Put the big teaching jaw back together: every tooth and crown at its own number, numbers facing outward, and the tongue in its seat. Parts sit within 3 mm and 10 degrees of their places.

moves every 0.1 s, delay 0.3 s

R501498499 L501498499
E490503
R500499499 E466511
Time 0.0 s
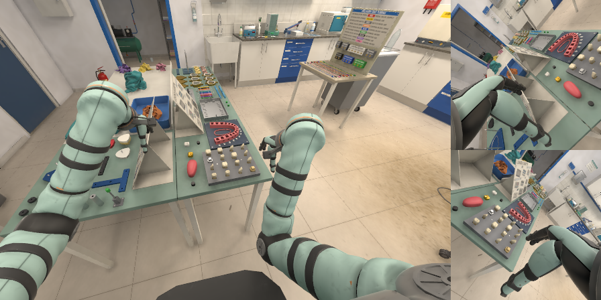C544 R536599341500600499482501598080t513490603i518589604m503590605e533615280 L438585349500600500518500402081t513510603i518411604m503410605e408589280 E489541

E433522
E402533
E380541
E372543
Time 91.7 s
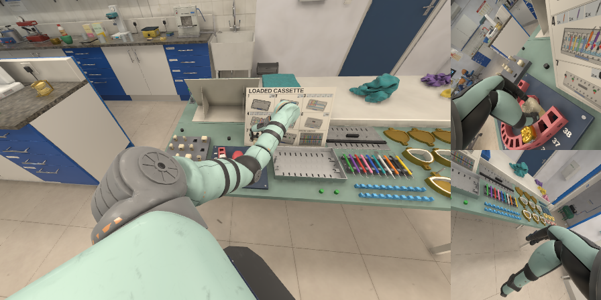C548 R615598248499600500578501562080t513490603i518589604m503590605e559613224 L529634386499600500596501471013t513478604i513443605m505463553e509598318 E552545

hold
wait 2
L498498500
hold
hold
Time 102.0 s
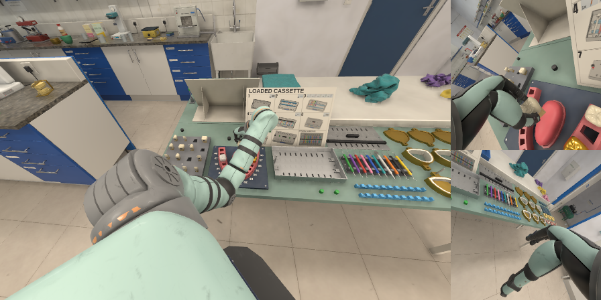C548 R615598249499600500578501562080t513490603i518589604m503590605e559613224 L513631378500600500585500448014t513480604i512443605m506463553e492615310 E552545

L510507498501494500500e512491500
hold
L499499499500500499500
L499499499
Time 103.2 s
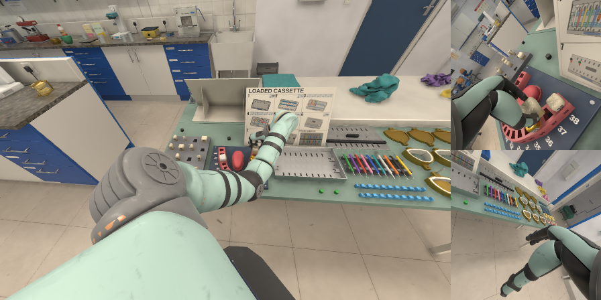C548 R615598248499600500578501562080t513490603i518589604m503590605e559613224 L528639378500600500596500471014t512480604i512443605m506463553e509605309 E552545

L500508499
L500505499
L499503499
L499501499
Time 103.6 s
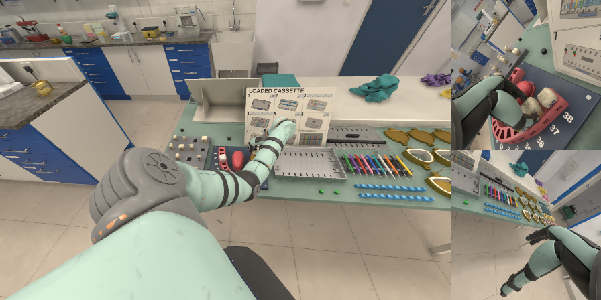C548 R615597248499600500578501562080t513490603i518589604m503590605e559613224 L528647378500600500596500471014t512480604i512443605m506463553e507606310 E552545

hold
hold
Lt500493499i501507499
Lt499500500i500501500
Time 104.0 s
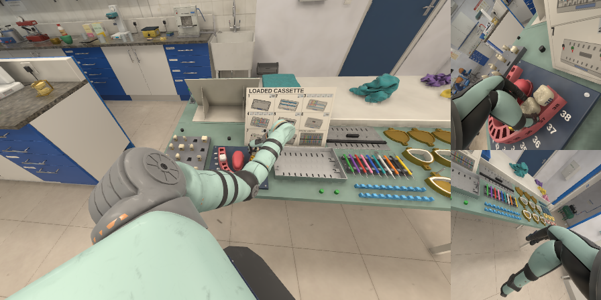C548 R615597248499600500578501562080t513490603i518589604m503590605e559613224 L528650378500600500596500471014t512480604i512443605m506463553e507607310 E552545

Lt500501500i500499500
Lt500501500i500499500
Lt500502500i500498500
Lt500503500i500497500
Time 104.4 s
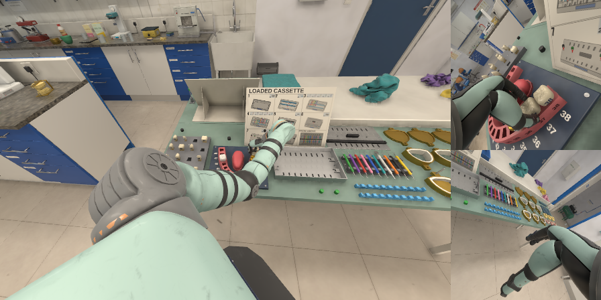C548 R615597248499600500578501562080t513490603i518589604m503590605e559613224 L528650378500600500596500471016t511481604i512442606m506463553e506607310 E552545

Lt501506500i500493500m500501503
Lt501504500i500495500m500501506
Lm500501507
Li501499500
Lm500500504
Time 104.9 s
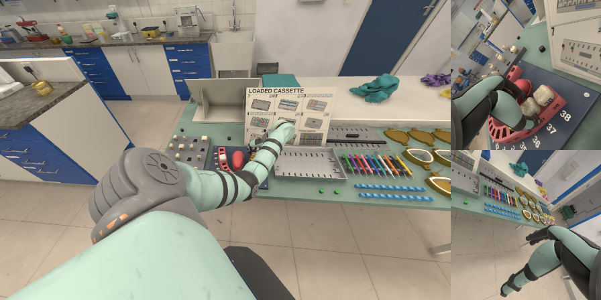C548 R615597248499600500578501562080t513490603i518589604m503590605e559613224 L528650378500600500596500471023t512485604i512437606m506463554e506607310 E552545

hold
L500495499
L500490499
L499483499
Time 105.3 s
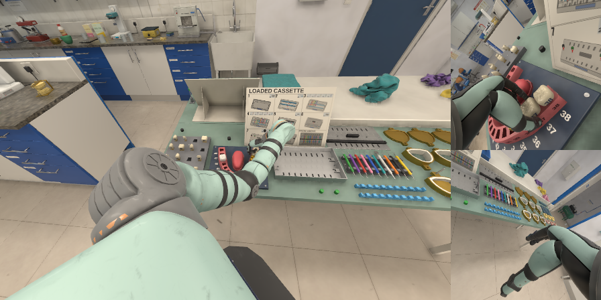C548 R615597248499600500578501562080t513490603i518589604m503590605e559613224 L528650378500600500596500471025t512486604i513435606m506464561e506607310 E552545

L499476499
L493476499500503500500t501497500i500503500e498502498
L480480499500509500500t501493499i500507499m500500499
L468486500500514500500t501498500i500503500m499500500
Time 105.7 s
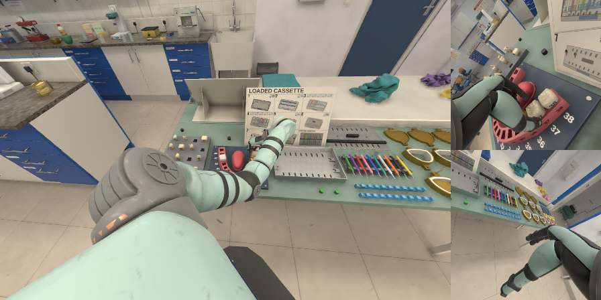C548 R615597248499600500578501562080t513490603i518589604m503590605e559613224 L527645378500600500596500471025t512487604i513435606m506464562e507606309 E552545

L458493500500517501500t500501500i500499500
L453497500500518501500m500500501
L452498501500518500500e447521498
L452499501500518500500
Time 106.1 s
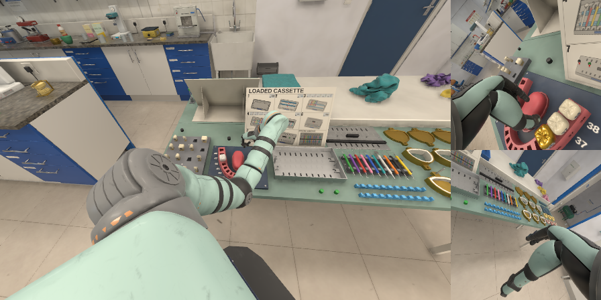C548 R615598248499600500578501562080t513490603i518589604m503590605e559613224 L520638378501600500591499459018t513482604i513440605m505464561e502611307 E552545

L452499500500519501500
L453499500500519500500
L453499501500518500500e438502497
L452498501500518500500e434495497
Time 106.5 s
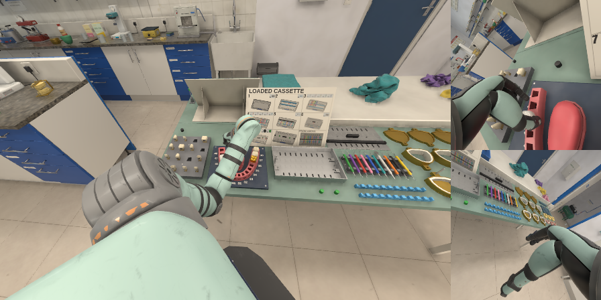C548 R615598249499600500578501562080t513490603i518589604m503590605e559613224 L499637379500600500576500435022t513485604i513437606m505464562e479621305 E552545

L452498500500518500500e434489494
L453498500500518500500
L453498500500519499500
L453498500500519499500
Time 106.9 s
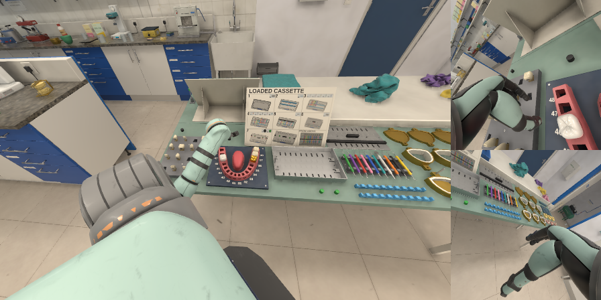C548 R615597249499600500578501562080t513490603i518589604m503590605e560613224 L475637380500600500551500414022t513485604i513437606m505464562e451622303 E552545

L453498500500518500500
L452499500500518500500
L453500500500518499500
L458505500500517499500
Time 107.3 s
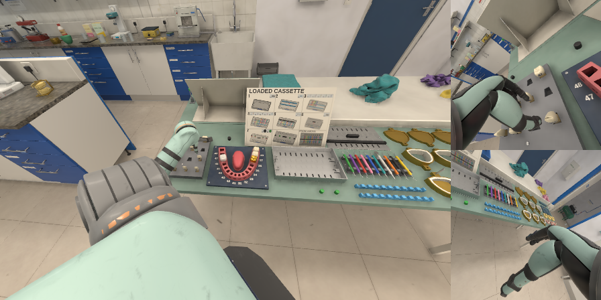C548 R616598249499600500578501562080t513490603i518589604m503590605e560613224 L457638380500600500527500404022t513485604i513437606m505464562e423613297 E552545

L467511500501515500500
L479516500501511500500
L491520499
L499520499
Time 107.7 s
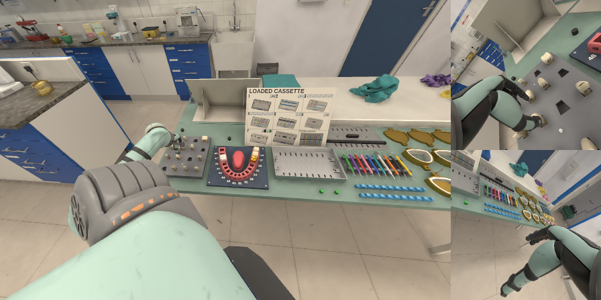C548 R616597249499600500578501562080t513490603i518589604m503590605e560613224 L437639381501600499500499400022t513485604i513437606m505464562e406601290 E552545

L501515499
L500510498
L501506498
L500502499
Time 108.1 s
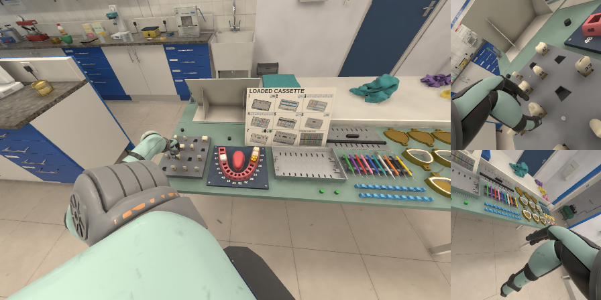C548 R616598249499600500578501562080t513490603i518589604m503590605e560613224 L432649381501600500490500400022t513485604i513437606m505464562e406601288 E552545

hold
hold
hold
hold
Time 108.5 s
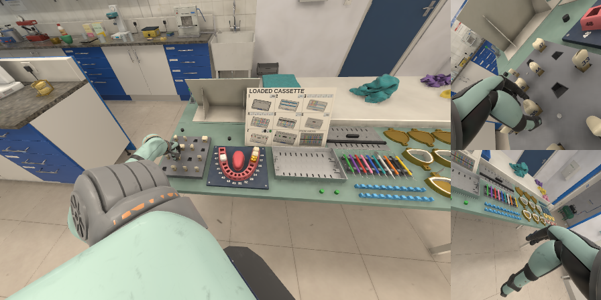C548 R616597249499600500578501562080t513490603i518589604m503590605e560613224 L432651381501600500490500400022t513485604i513437606m505464562e407602287 E552545

L501498499
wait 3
Lt500495500i500505500
hold
Lt500495500i500505500
Lt500496500i500506500
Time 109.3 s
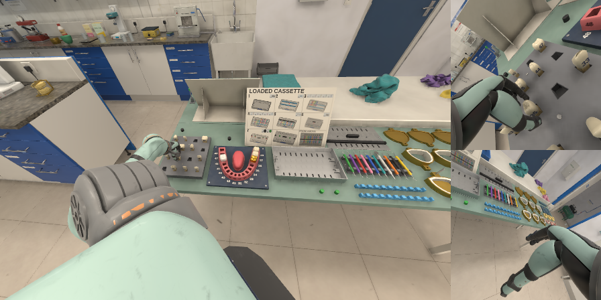C548 R616598249499600500578501562080t513490603i518589604m503590605e560613224 L432651381500600500490500400022t513485604i513437606m505464562e407602288 E552545

Lt500496500i500506500
Li500506500
Lt500499500i500503499
Lt500494499i501507498m500500499
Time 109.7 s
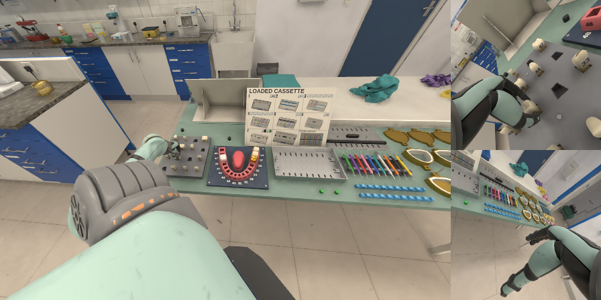C548 R616598249499600500578501562080t513490603i518589604m503590605e560613224 L432651381500600500490500400013t513479604i513443606m505464562e407602288 E552545

Lt501488497i502512496m500500497
Lt501486496i502513496
L500496499t501485496i502514496m500500497
L500492498m500500497
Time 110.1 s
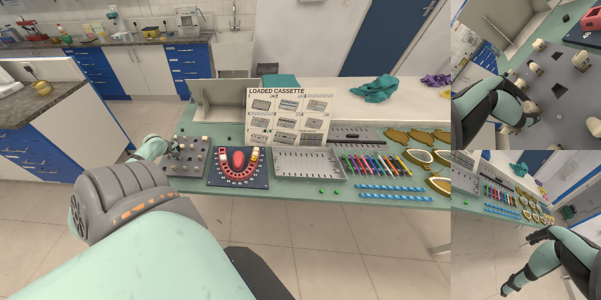C548 R616598249499600500578501562080t513490603i518589604m503590605e560613224 L432651381500600500490500400012t513479605i513446605m505464562e407602288 E552545

L500486498500500501500
L501478499m500500497
L502472499500497500500
L505467498500492500500
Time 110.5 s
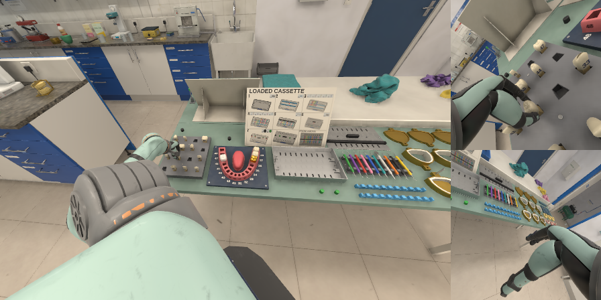C548 R616597249499600500578501562080t513490603i518589604m503590605e560613224 L432649381500600500490500400011t513478604i513446606m506464558e406602287 E552545

L516467496500488500500m500500498
L531472493500485500500
L541481491500483500500
L547491491500483500500m500499498
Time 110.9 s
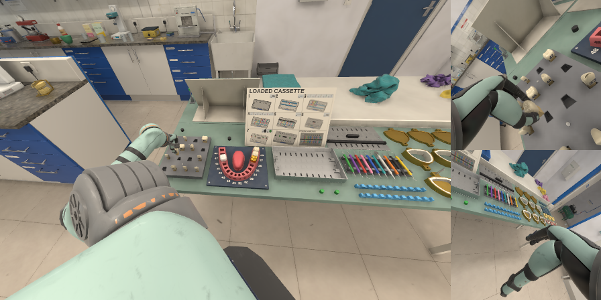C548 R616597249499600500578501562080t513490603i518589604m503590605e560613224 L434637380500600500499500400011t513478604i513446606m506464556e404598289 E552545

L549497490499483500500e539529520
L549498490499483500500
L549498490500483500500
L550499490500483500500
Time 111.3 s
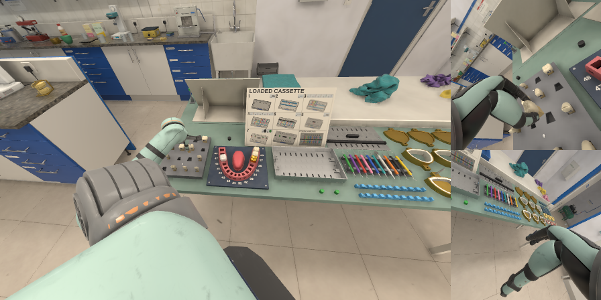C548 R616598249499600500578501562080t513490603i518589604m503590605e560613224 L452631377500600500524500403011t513478604i513446606m506463553e411604296 E552545

L550499490500483500500
L550499489500483500500
L551499489500483500500
L551499489499483500500
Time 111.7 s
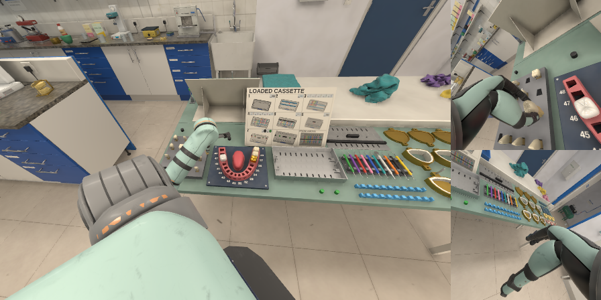C548 R616597249499600500578501562080t513490603i518589604m503590605e560613224 L474631373500600500549500413011t512478604i513446606m506463553e436618302 E552545

L550498489499484501500
L550498489500484501500
L549499489500483500500
L548501489500483500500t503486496e551484494
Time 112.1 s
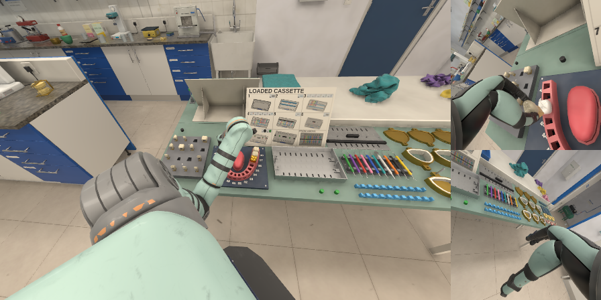C548 R615598249499600500578501562080t513490603i518589604m503590605e560613224 L495631369501600500570499429011t512478604i513446606m506463553e469624301 E552545

L541505491501486500500e535485499
L527509494501490500500e519490501
L513508496500494500500e508495502
hold
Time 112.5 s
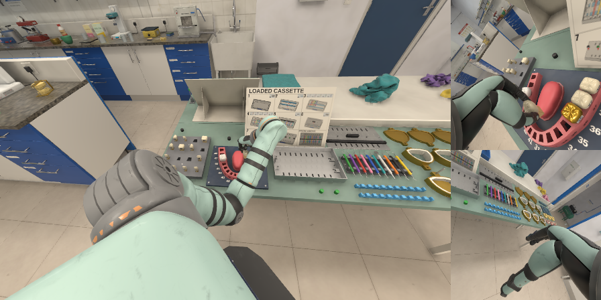C548 R615598249499600500578501562080t513490603i518589604m503590605e559613224 L515631365500600499585500447011t513478604i513446606m506463553e495619297 E552545

hold
L499499500500500499500
hold
hold
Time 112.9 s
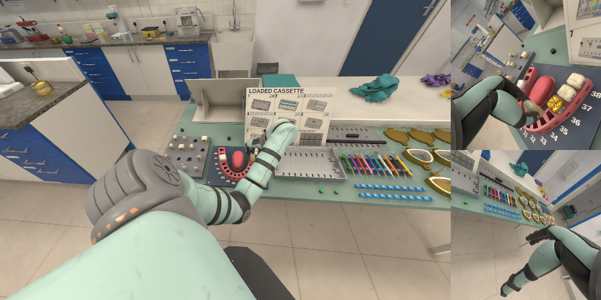C548 R615598248499600500578501562080t513490603i518589604m503590605e559613224 L522635363499600500590501456011t514478604i513446606m506463553e500616297 E552545

hold
hold
L498499499
Lt500487496
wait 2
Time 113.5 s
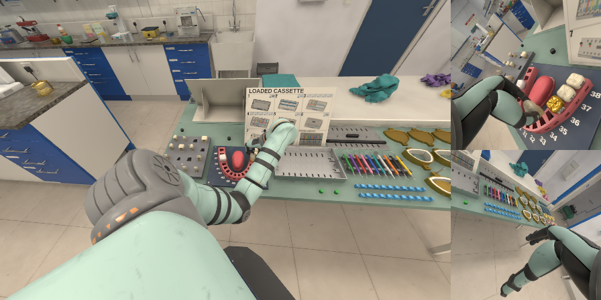C548 R615598249499600500578501562080t513490603i518589604m503590605e559613224 L522635364500600500590500456011t514478604i513446606m506463553e500616298 E552545

L499506499
L498515499
L498518499
L498518499
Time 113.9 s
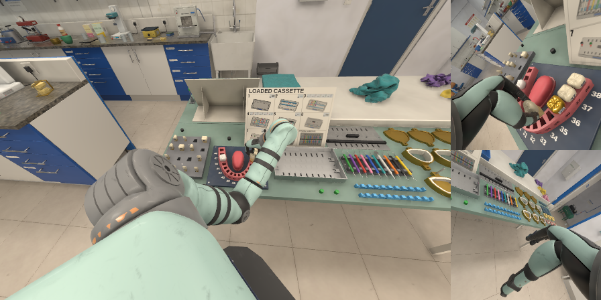C548 R615598249499600500578501562080t513490603i518589604m503590605e559613224 L522635364500600500590500456011t513478604i513446606m506463553e500616298 E552545

L499516499e496502498
L499513500e500501497
L500510500
L500507499
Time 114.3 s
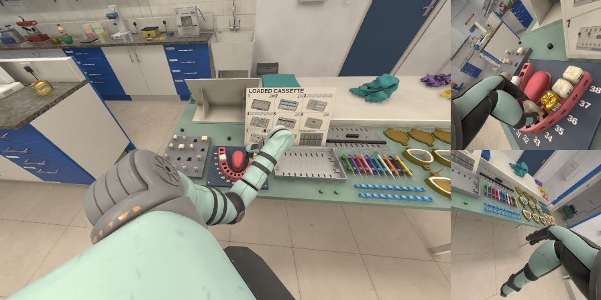C548 R615598249499600500578501562080t513490603i518589604m503590605e559613224 L522643363500600500590500456011t513478604i513446606m506463553e496618298 E552545

L499504499
L499502500
hold
hold
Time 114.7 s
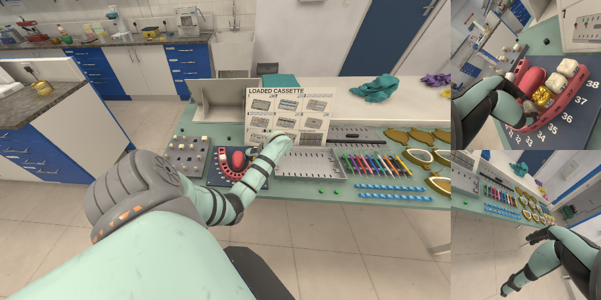C548 R615598249499600500578501562080t513490603i518589604m503590605e559613224 L522649364500600500590500456011t513478604i513446606m506463553e495619297 E552545

hold
L499499499t501493499i501507498
Lt500501500i500501500
Li500499500
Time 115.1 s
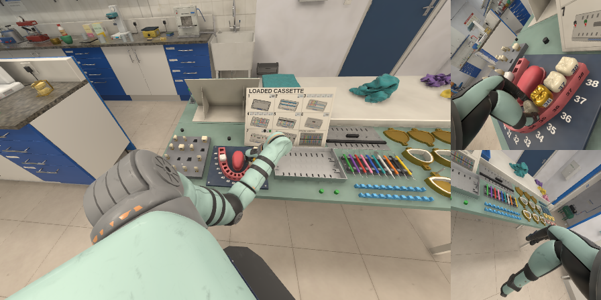C548 R615598249499600500578501562080t513490603i518589604m503590605e559613224 L522650364500600500590500456011t513478604i513446606m506463553e494619298 E552545

Lt500501500i500498500
Lt500501500i500498500
Lt500502500i500497500
Lt500506500i500493500m500501504
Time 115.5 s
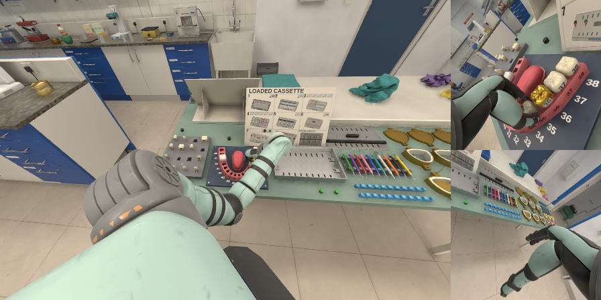C548 R615598249499600500578501562080t513490603i518589604m503590605e559613224 L522650364500600500590500456014t513480604i513445606m506463553e494619297 E552545

Lm500501506
Lt500502500m500501507
Lm500500505
L500495499m500500504
L500488499
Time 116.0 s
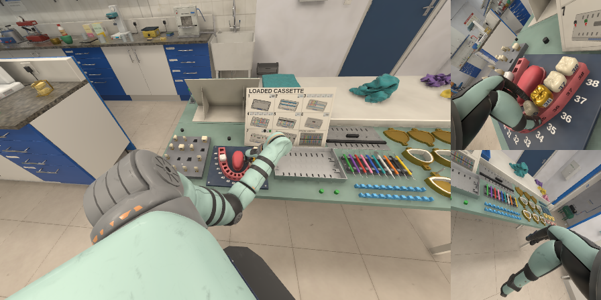C548 R615598249499600500578501562080t513490603i518589604m503590605e559613224 L522650364500600500590500456022t513485604i513438606m506464557e494619297 E552545

L499482500
L499477499e506497502
L492476501500503500500e499500503
L479480507501508500500e488504502
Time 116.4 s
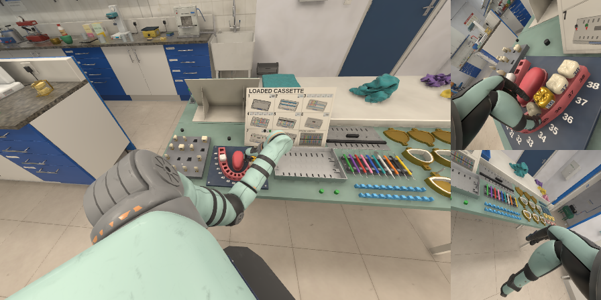C548 R615598249499600500578501562080t513490603i518589604m503590605e559613224 L522647364500600500590500456021t513485604i513437606m506464562e495619297 E552545

L465487511500512500500e474509503
L455493514500515501500
L450497516500516501500
L449499517500516500500
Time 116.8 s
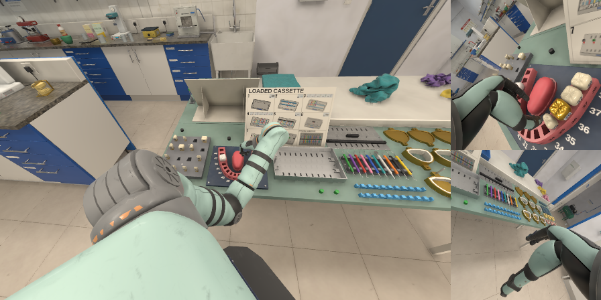C548 R615598249499600500578501562080t513490603i518589604m503590605e559613224 L515638366501600500586500448021t513485604i513437606m506464562e494619297 E552545

L450499517500516500500
L450498516500516500500e433495512
L450498516500516500500
L450498516500517499500
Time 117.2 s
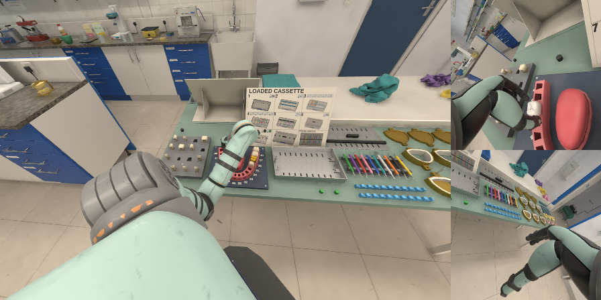C548 R615598249499600500578501562080t513490603i518589604m503590605e560613224 L494637373500600500570500429021t513484604i513437606m506464562e472624301 E552545

L450498516500517499500
L449498516501516499500
L450498516501516500500e442468497
L450498516500516500500
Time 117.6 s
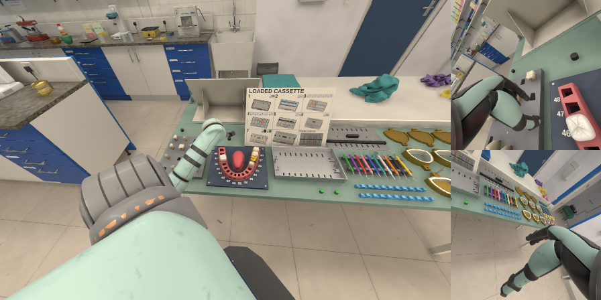C548 R615598249499600500578501562080t513490603i518589604m503590605e560613224 L472637381500600500550500413021t513484604i513437606m506464562e442619305 E552545

L449498516500516499500
L449498516501516499500
L449499516501516499500
L449500516500516500500
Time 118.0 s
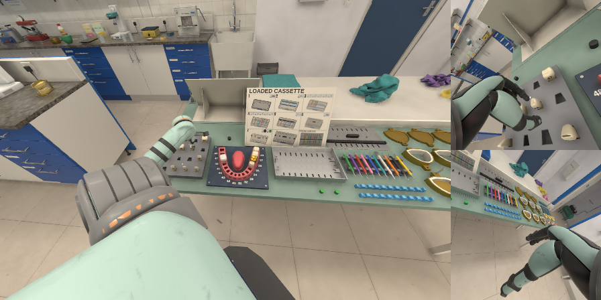C548 R616597249499600500578501562080t513490603i518589604m503590605e560613224 L450637389500600499526499403021t513484604i513437606m506464562e418606305 E552545

L454505514501515500500
L464512511501513500500
L476517506501509500500
L490520501
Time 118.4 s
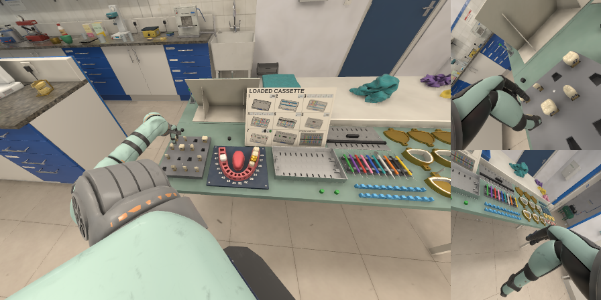C548 R616597249499600500578501562080t513490603i518589604m503590605e560613224 L430638396500600499504499400021t513484604i513437606m506464562e405593303 E552545

L498520499
L501516499
L500511498
L500505498
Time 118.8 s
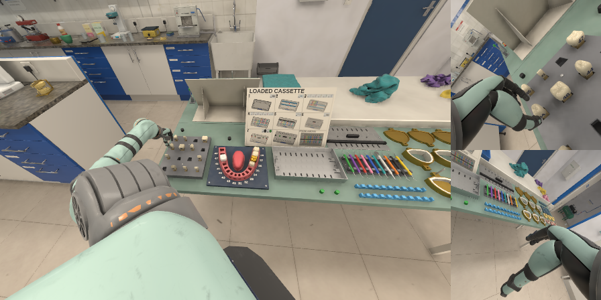C548 R616597249499600500578501562080t513490603i518589604m503590605e561613223 L420646399500600500490500401021t513484604i513437606m506464562e405592304 E552545

L500502499
L500500499
hold
hold
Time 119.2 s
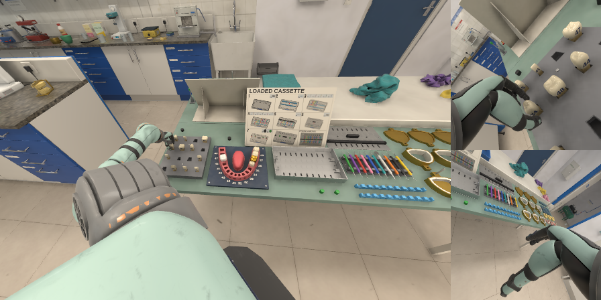C548 R616597249499600500578501562080t513490603i518589604m503590605e560613224 L420651399500600500490500400021t513484604i513437606m506464562e407595304 E552545

hold
hold
L500498498
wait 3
Lt500495500i500506499
hold
hold
Lt500496500i500504500
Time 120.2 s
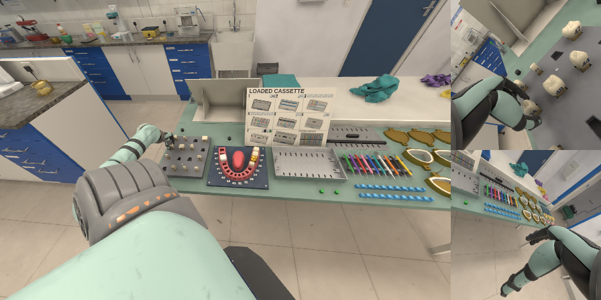C548 R616597249499600500578501562080t513490603i518589604m503590605e560613224 L420651399500600500490500400021t513484604i513437606m506464562e407595304 E552545

Lt500496500
Lt500496500i500503500
Lt500496500i500504500
Lt500498499i500502499
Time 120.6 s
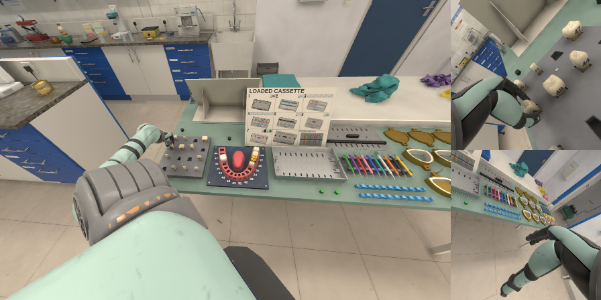C548 R616597249499600500578501562080t513490603i518589604m503590605e560613224 L420651399500600500490500400014t513480604i513443605m506464562e407595304 E552545

Lt500493498i500507498m500500499
Lt501488496i502512496m500500497
L501495499t501487496
L501491499i502512497m500500497
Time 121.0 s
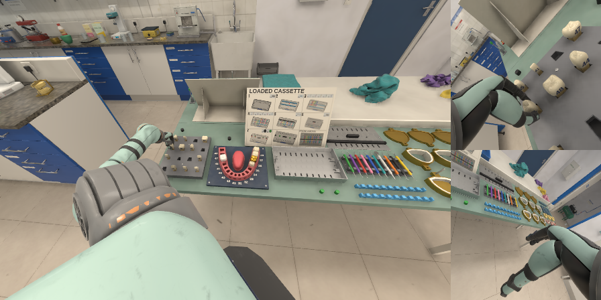C548 R616597249499600500578501562080t513490603i518589604m503590605e560613224 L420651399500600500490500400010t513477605i513445605m506464562e407595304 E552545

L501485499t501488497i501512496m500500497
L501478499
L502471498500498500500m500500497
L505466496499494500500e493490499
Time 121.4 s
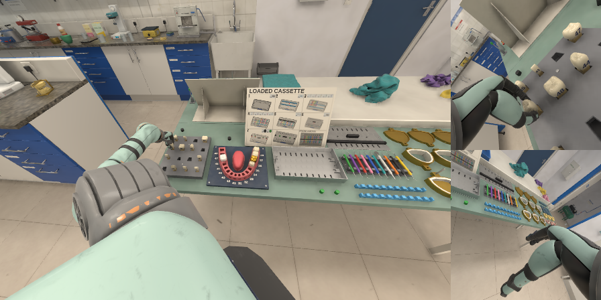C548 R616597249499600500578501562080t513490603i518589604m503590605e560613223 L420650399500600500490500400009t513476604i514446605m506464559e407594304 E552545

L515466492500490500500
L530472487500488500500m500500498
L541482483500487500500
L546491481500486500500
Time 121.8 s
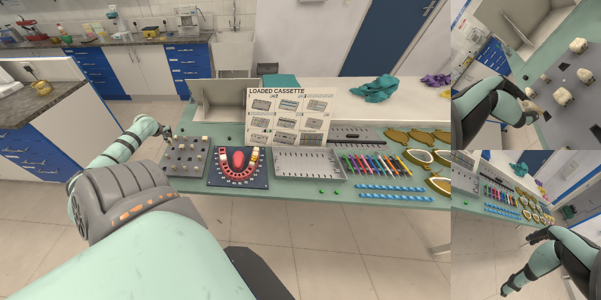C548 R616598249499600500578501562080t513490603i518589604m503590605e561613223 L421638398500600500494500400009t513476604i513446605m506464556e404590303 E552545

L548497480500486499500m500499499
L549499480499486499500
L549499480499486500500
L549499479499487500500
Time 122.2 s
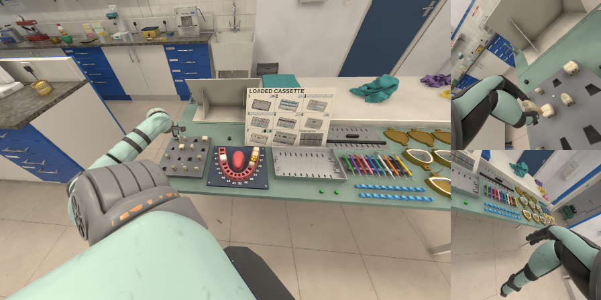C548 R616598249499600500578501562080t513490603i518589604m503590605e560613224 L437630392500600501514501401009t513476604i513446605m506464554e405592303 E552545

L548499479499487500500
L549499479499486500500
L549499479500486500500
L549499480500487500500
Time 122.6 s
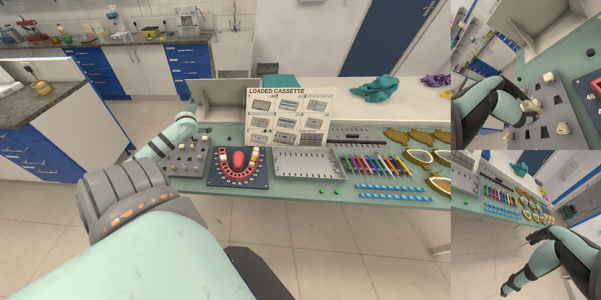C548 R616598249499600500578501562080t513490603i518589604m503590605e560613223 L459631383500600500535500406009t513476604i513446605m506463553e415601308 E552545

L550499480499487500500
L550498479499487500500e587528480
L550499478500487500500e585518475
L550499478500487501500e575506477
